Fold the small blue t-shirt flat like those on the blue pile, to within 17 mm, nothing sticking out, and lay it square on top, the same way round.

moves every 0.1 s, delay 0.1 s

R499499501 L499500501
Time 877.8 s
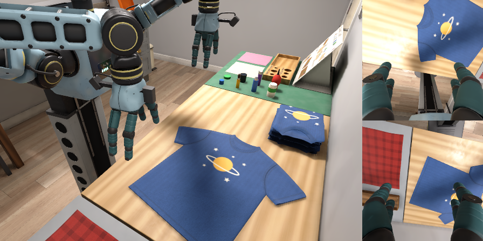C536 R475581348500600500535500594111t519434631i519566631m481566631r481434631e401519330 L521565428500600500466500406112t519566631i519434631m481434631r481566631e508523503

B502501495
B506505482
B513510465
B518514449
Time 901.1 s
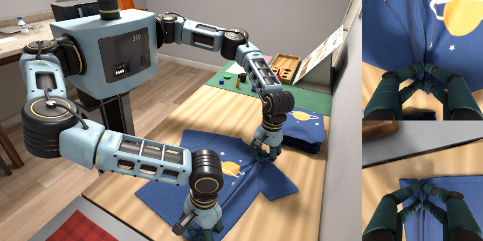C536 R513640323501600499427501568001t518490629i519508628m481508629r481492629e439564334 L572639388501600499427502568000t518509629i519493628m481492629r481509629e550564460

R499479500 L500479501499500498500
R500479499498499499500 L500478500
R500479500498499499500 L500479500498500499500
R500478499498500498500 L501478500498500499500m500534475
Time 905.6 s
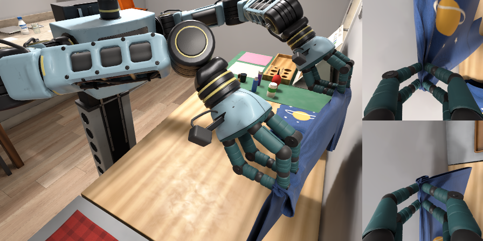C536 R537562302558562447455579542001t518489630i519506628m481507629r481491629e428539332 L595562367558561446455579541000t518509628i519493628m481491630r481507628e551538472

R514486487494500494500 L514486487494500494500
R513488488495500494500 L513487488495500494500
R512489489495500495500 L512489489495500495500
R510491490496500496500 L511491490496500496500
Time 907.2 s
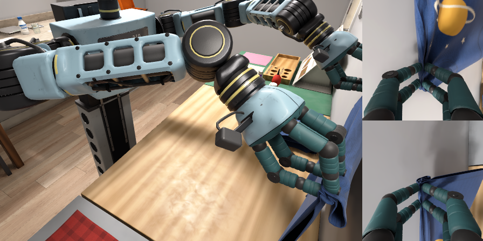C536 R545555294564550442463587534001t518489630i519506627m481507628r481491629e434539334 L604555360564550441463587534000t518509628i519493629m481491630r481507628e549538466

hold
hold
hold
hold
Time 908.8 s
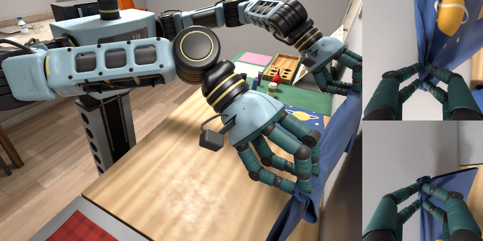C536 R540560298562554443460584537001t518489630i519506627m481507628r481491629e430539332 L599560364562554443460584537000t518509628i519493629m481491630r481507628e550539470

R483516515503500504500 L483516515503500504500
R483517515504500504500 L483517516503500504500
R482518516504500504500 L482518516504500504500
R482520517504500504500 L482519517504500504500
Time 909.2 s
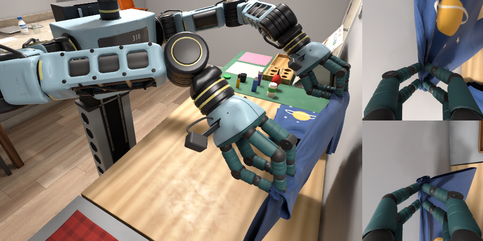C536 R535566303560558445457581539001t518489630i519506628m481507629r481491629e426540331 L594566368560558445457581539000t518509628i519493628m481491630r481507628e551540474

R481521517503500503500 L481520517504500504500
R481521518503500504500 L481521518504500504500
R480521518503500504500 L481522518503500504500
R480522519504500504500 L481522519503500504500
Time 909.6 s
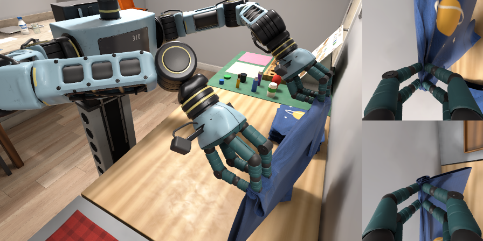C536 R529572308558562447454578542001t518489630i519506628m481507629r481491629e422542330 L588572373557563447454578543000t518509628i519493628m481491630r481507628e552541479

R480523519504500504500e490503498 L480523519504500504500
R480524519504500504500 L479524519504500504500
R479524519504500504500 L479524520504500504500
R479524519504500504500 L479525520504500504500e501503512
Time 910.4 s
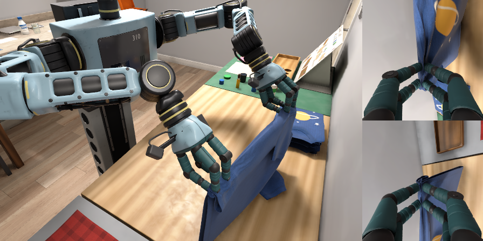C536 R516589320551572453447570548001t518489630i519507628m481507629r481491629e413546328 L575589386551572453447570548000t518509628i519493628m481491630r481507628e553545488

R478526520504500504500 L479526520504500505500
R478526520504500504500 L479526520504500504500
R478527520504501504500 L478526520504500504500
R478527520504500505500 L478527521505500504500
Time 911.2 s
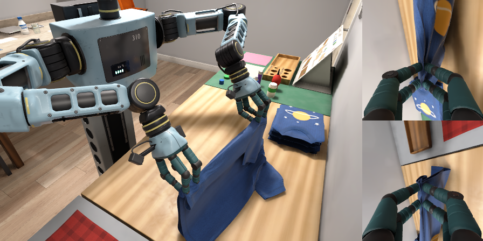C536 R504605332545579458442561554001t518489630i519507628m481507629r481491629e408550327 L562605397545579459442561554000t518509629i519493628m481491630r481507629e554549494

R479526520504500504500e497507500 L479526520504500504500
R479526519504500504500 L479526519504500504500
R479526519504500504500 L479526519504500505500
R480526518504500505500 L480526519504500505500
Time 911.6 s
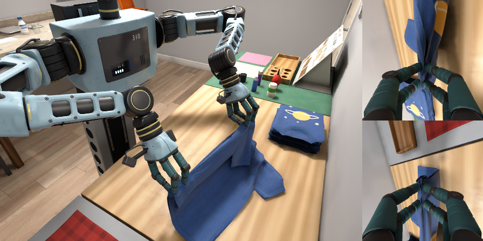C536 R497613338541583462439556556001t518490630i519507628m481507629r481491629e407552327 L556613403541583462439556556000t518509629i519493628m481491630r481507629e554552496

R480526518504500505500 L481526518504500504500
R481526517504500504500 L481525517504500504500
R481525517504500504500 L481525517504500504500
R482525517504500504500 L481524517504500504500
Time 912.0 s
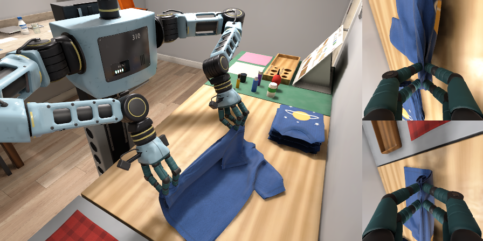C536 R491622343537586465437551558001t518490629i519507628m481507629r481492629e406555327 L550622409537586465437551558000t518509629i519493628m481491630r481508629e554554497

R482523517504500504500 L482523517504500504500
R482522517504500504500 L483522517504500504500
R483520516504500504500 L483521516504500504500
R483520516504500504500e500506500 L483520516503500504500
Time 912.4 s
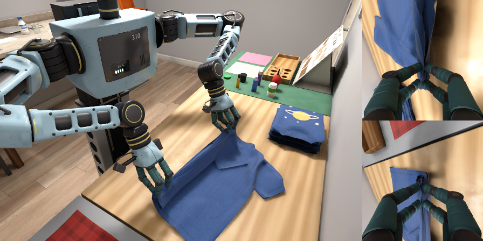C536 R486629348534589469435546560001t518490629i519507628m481507629r481492629e405558327 L545629414534589469435546560000t518509629i519493628m481491630r481508629e553557498

R483518515503500504500e501504500 L483518515503500504500r500467475e500504501
R484517515503500503500 L483517515503500504500
R484514515503500503500 L484514515503500504500
R484513515503500503500 L484513515504500503500
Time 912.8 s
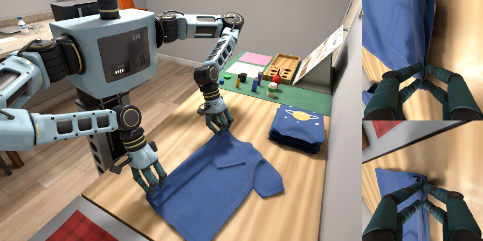C536 R481635353531591472433541562001t518490629i519507628m481507629r481492629e405560327 L540635418530591472433541562000t518509629i519493628m481491630r481508629e553559499

R484512514503500504500 L485512514503500503500
R485511513503500504500 L485511514503500503500
R486510513503500503500 L486510513503500503500
R488508512503500503500 L487508512503500503500
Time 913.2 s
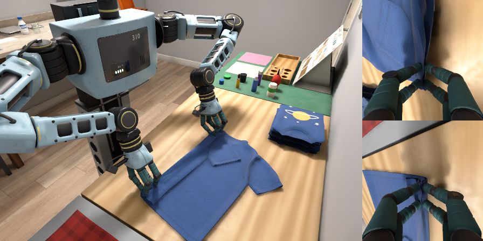C536 R476639357527593475432537563001t518490629i519507628m481507629r481492629e404562327 L535639423527593475432537563000t518509629i519493628m481492630r481508629e553561500

R491505509
L494503505
hold
R499500501500500500500
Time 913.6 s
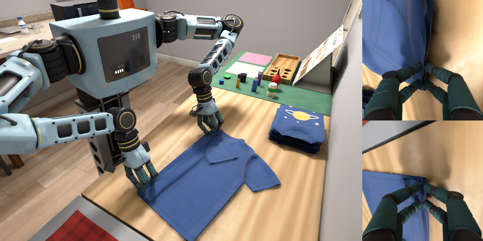C536 R473641360525594477431534564001t518490629i519507628m481507629r481492629e404563327 L532641425525594477431534564000t518509629i519493628m481492630r481508629e553562500

hold
L500499501
Rt500524486i500468477r500534475 Lt500478487i500532476m500534474r500467476
R498500501t500515491i500478486m500477485r500524484 Lt500486493i500522486m500524484r500477486
Rt500497499i500501499m500501498r500501498 L499499502499500499500t500504500i500499498m500501497r500500498
R497499502t500484502i500519503m500519502r500483502 Lt500518502i500481502m500483501r500518502
Rt500482502i500523503m500522502r500479502 L498499502t500520503i500478503m500479502r500522503
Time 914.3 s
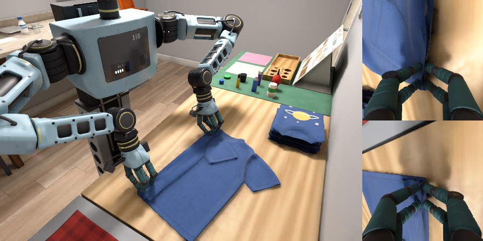C536 R473641360525594477431534564009t518485629i519510628m481511629r481489629e403563327 L532641425525594477431535564007t518514629i519490628m481489629r481511629e553562501

R498498502t500484502i500521503m500520502r500480502 L498498502501500501500t500516502i500479503m500479502r500521502
R498498502501500501500t500494501i500510501m500509501r500490501 L498498502t500506501i500490501m500490501r500510501
R498498502502500502500t500499500i500503500r500497500 L498498502502500502500i500497500m500497500r500503500
R497498503502500502500 L497498503502500502500m500501500
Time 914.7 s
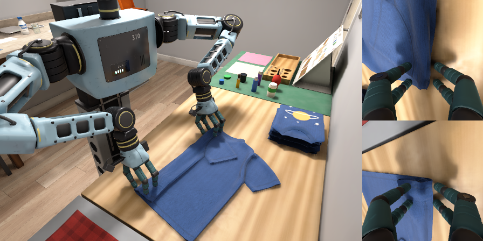C536 R473640360525594477431534564042t518471631i519529631m481529631r481472631e403563327 L532640426525594477431534564041t518529631i519472631m481471631r481529631e553562501

R497498503502500502500i500499500 L497498503502500502500r500499500
R497498503502500502500 L497498503502500502500
R497498502502500503500 L497498503502500503500
R497498502502500503500 L497498502502500503500
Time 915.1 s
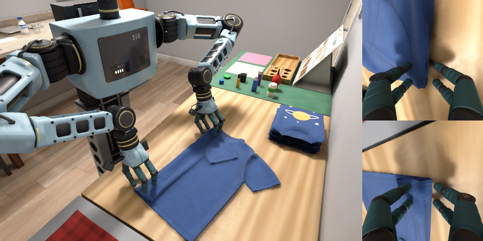C536 R472640361522595479430530565040t518472631i519528631m481529631r481472631e403563327 L531640426523595479430531564041t518529631i519472631m481472631r481528631e553561501

R497497502502500503500 L497497502502500503500
R497496503502500502500 L497495502502500502500
R497491503502500502500 L497491503503500502500
R497486503503500503500 L497486503503500502500
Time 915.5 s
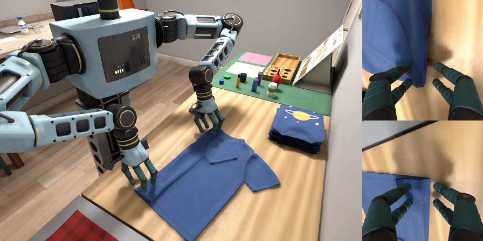C536 R471639362520596482429527565040t518472631i519528631m481529631r481472631e403562327 L530639427520596481429527565041t518528631i519472631m481472631r481528631e553561501

R497480503503500503500e497488499 L497480503503500503500
R498476502503500503500 L498477502503500504500
R499474502503500504500 L499473501503500504500
R500472500504500504500 L500472500504500504500
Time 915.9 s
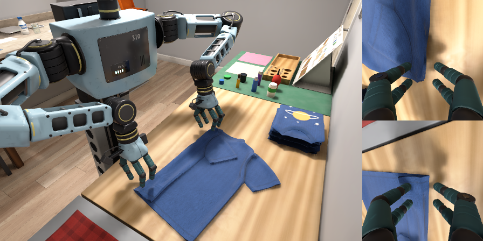C536 R470633362517597485428523566040t518472631i519528631m481529631r481472631e402559327 L529633428516597485428523566041t518528631i519472631m481472631r481528631e553558502

R502470498504500504500 L502469498504500504500
R505468495504500504500 L505468495504500504500e500482496
R509466491504500504500 L509466492504500504500e500483494
R513466489504500504500 L512466489504500504500
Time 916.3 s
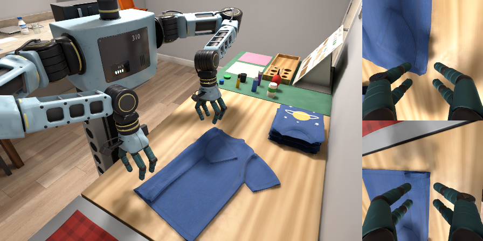C536 R471624361512599489428517567040t518472631i519528631m481529631r481472631e401555327 L530624427512599489427517567041t518528631i519472631m481472631r481528631e552554502

R515467486504500504500 L515467486504500504500
R517469485504500504500 L517469484504500504500
R518472484503500504500 L518472483503500504500
R519474484503500504500 L518475482503500504500
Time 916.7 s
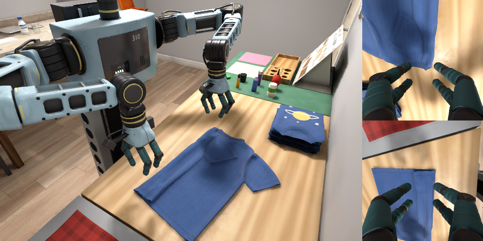C536 R476614357508599493427511567040t518472631i519528631m481529631r481472631e403552327 L535614423508599493427510567041t518528631i519472631m481472631r481528631e553550500

R519477483503500503500 L519477482503500503500
R520479482503500503500e517488501 L520479481502500503500
R520482481e516490501 L520482481502500502500
R521484480502500502500 L520484481502500502500
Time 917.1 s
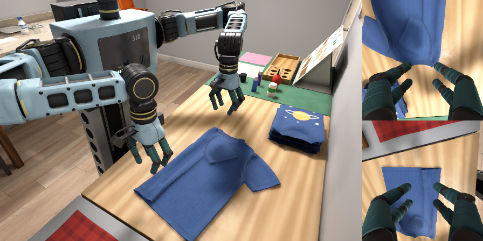C536 R483606351503600497427505568040t518472631i519528631m481529631r481472631e409548327 L542606416503600496426505568041t518528631i519472631m481472631r481528631e553546493

R521486481502500502500 L520487482502500502500
R520488482502500502500 L520489482502500502500
R518491483 L518491484
R515493486501500501500 L516493485501500501500
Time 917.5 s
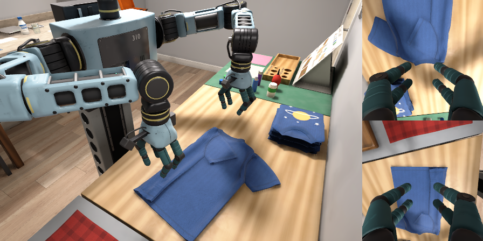C536 R489603346501600499426501568040t518472631i519528631m481529631r481472631e413546328 L548603411501600499426502568041t518528631i519472631m481472631r481528631e554545489

R510496490 L510495490
hold
hold
hold
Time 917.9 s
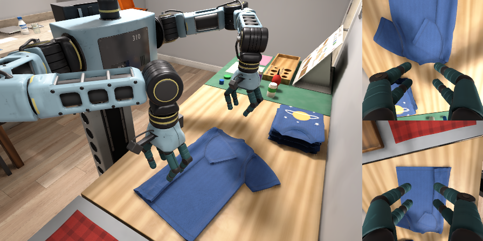C536 R492602342500600500427500568040t518472631i519528631m481529631r481472631e416546328 L551601408500600500426500568041t518528631i519472631m481472631r481528631e554545485

hold
B501500500
B508500500
B518500500
B526500500
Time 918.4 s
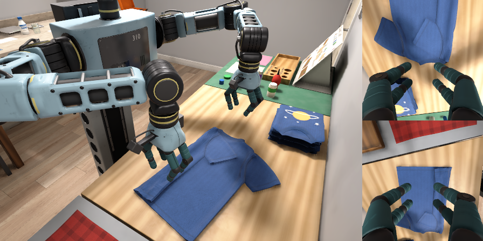C536 R493601341501600500426501568040t518472631i519528631m481529631r481472631e419546326 L552601407501600499426501568041t518528631i519472631m481472631r481528631e556545482

B526500500
B516500500
hold
hold
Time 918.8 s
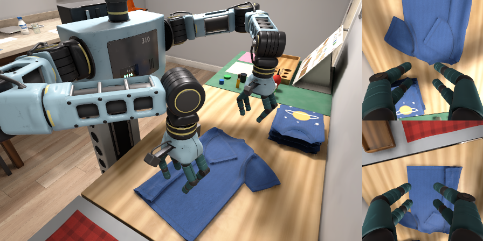C536 R502603334500600500427500568040t518472631i519528631m481529631r481472631e424546321 L561602399500600500426500568041t518528631i519472631m481472631r481528631e562545478

hold
hold
hold
hold
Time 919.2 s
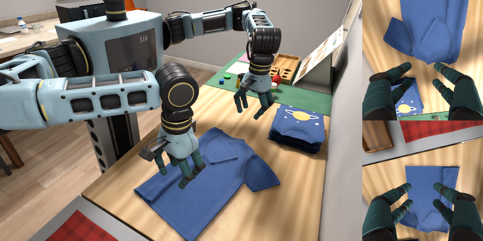C536 R499601336501600499427501568040t518472631i519528631m481529631r481472631e424546321 L558601402501600499426501568041t518528631i519472631m481472631r481528631e561545478

hold
hold
hold
hold
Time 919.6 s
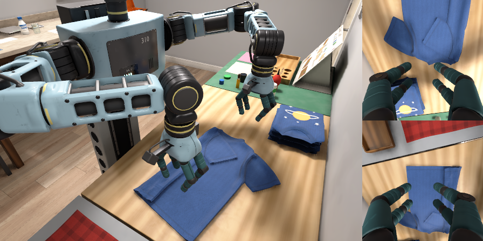C536 R500602335500600500427500568040t518472631i519528631m481529631r481472631e424546321 L559601401500600499426501568041t518528631i519472631m481472631r481528631e561545478

hold
R502505498t500501500i500499500m500499500r500501500 L503503493t500499500i500501500m500501500r500499500
R503509496t500508498i500488497m500488497r500512497 L506506486t500491497i500512497m500512497r500488497
R505515494t500504500i500496500m500496500r500504500 L509510478t500496500i500504500m500504500r500496500
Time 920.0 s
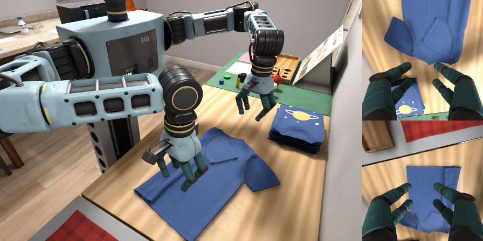C536 R500602335500600500426500568039t518472631i519527631m481528631r481472631e425546321 L560602400500600500426501568039t518528631i519472631m481472631r481528631e561545476

R507519491t500510498i500485496m500485496r500515496 L511513473t500490498i500514497m500514497r500486497
R508523490t500499501i500501501m500501501r500499501 L512517469t500501501i500499501m500499501r500501501
R509525490i500504501m500503501r500497501 L513520467i500497501m500497501r500503501
R508527491 L513523467
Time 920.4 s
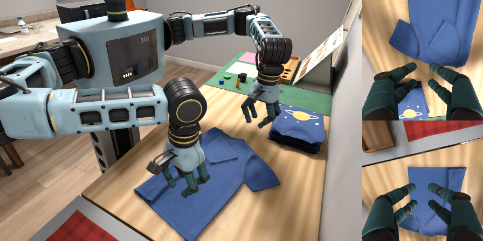C536 R502607333500600500426500568021t518480630i519517629m481518629r481483629e426548321 L563605393500600500426500568022t518520630i519482629m481482629r481518629e561547470

R508529491r500496501 L512526467
R507531492 L511528468
R507532492 L510530469
R506532493 L509532471
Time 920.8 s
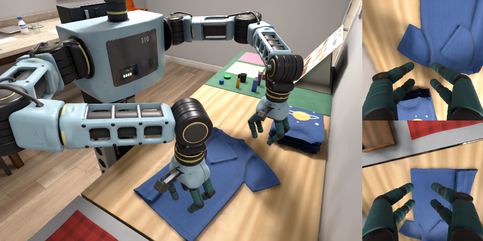C536 R506618329500600500426500568032t518476631i519524631m481524631r481477631e430553321 L567614381500600500426500568031t518524631i519476631m481477631r481523631e558552456

R506532494 L507534474
R504532495 L505535477
R504531496500500500500 L504535480
R503529497 L503535483500500500500
